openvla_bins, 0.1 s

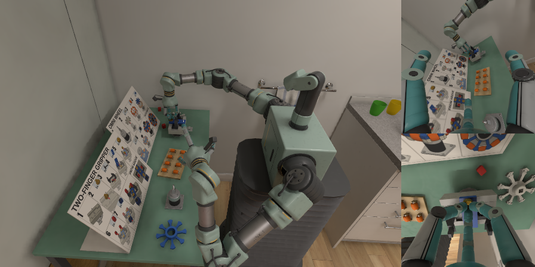R -180 -103 1384, -3 78 63, 62 -48 62, 5, tips 0 -10 146, 9 6 147, -8 5 146. L -31 41 893, -18 -42 89, 98 4 21, 142, tips 0 82 147, 71 -41 147, -71 -41 147. Base. Camera 1711, 3 -78 -62

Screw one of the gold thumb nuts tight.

128 129 129 127 154 149 9 128 128 128 128 128 128 128 128 128 128 128 128 128 128 128 255 128 128 128 128 128 128 128 128 128 128 128 128
